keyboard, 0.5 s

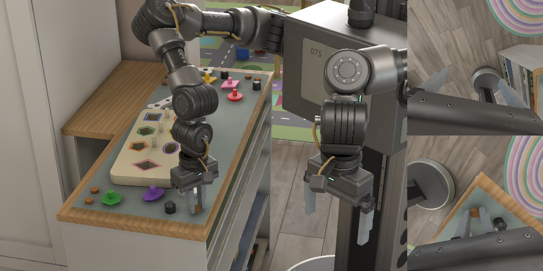R -55 996 1355, 0 100 0, -81 0 -59, 21. L 211 766 979, 0 100 0, -67 0 75, 110. Base. Camera 1024, -2 51 86, 100 4 0

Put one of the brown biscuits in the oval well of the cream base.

R> a26 r40 w88 e16 x4
